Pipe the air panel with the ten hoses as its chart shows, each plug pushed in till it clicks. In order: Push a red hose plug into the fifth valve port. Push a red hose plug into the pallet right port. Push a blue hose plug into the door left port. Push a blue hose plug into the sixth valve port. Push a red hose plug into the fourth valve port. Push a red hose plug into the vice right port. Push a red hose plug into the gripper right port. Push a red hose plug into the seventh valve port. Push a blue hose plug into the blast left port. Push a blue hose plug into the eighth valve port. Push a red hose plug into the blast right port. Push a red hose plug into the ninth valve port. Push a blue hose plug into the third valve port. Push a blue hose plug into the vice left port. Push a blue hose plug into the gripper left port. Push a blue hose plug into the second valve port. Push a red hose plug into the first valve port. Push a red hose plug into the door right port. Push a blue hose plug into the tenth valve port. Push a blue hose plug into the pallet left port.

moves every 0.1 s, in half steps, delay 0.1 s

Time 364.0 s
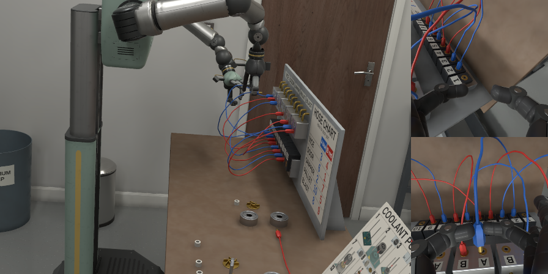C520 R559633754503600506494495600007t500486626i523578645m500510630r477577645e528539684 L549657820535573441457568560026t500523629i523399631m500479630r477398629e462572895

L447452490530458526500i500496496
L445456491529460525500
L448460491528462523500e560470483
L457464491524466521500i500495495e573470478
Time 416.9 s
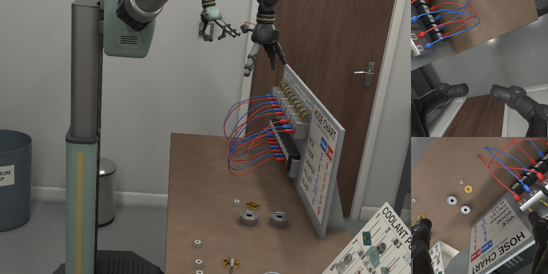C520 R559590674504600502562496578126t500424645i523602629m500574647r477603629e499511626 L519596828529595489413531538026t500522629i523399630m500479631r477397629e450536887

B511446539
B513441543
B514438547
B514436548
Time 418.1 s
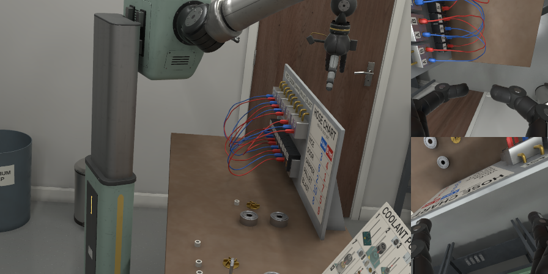C520 R614590661503600503527496596126t500424645i523602629m500574647r477603629e576510594 L518596786530595501405530501026t500522629i523399630m500479631r477397629e429536815

B507467524
B505476518
B503483513
B501492506
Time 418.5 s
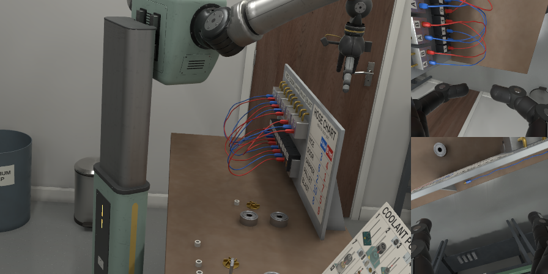C520 R623590661502600503521496598126t500424645i523602629m500574647r477603629e589510592 L519596780530595503405530495026t500522629i523399630m500479631r477397629e429537803

hold
hold
hold
hold
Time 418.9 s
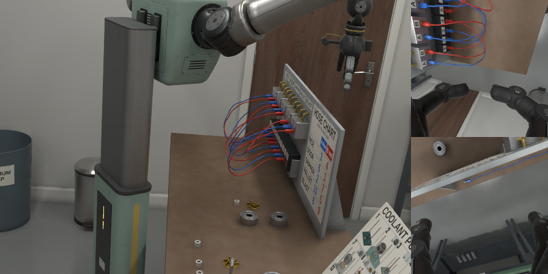C520 R622590662503600503521496598126t500424645i523602629m500574647r477603629e589510592 L518596781531595503405531495026t500522629i523399630m500479631r477397629e429536803

hold
hold
hold
hold
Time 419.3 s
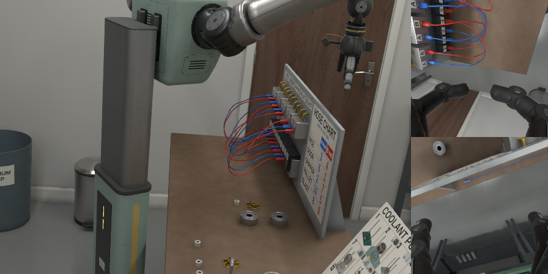C520 R622590661502600503521496598126t500424645i523602629m500574647r477603629e589510592 L518596781530595503405530495026t500522629i523399630m500479631r477397629e429536803

hold
R503500498501502502500
R519502496502506508500
R545506494506516518500
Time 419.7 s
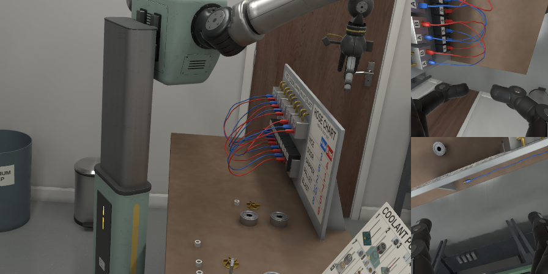C520 R624590661500600504523496597126t500424645i523602629m500574647r477603629e590511592 L518596781531595503405531495026t500522629i523399630m500479631r477397629e429536803

R568510492509522527500
R575512490511524531500
R573512489510524529500
R547508493508518516500
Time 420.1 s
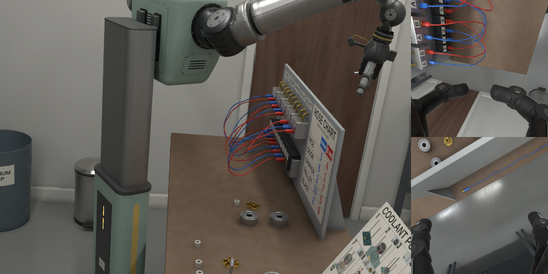C520 R639593660480597513541496591126t500424645i523602629m500574647r477603629e596515603 L519596781530595503405530495026t500522629i523399630m500479631r477397629e429536803

R521502497504510507500
hold
R496496498
hold
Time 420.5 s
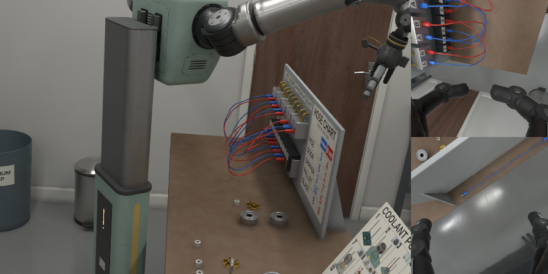C520 R642593659477596516545496589126t500424645i523602629m500574647r477603629e597516605 L518596781531595503405531495026t500522629i523399630m500479631r477397629e429537803

hold
hold
hold
R495504496498502497500
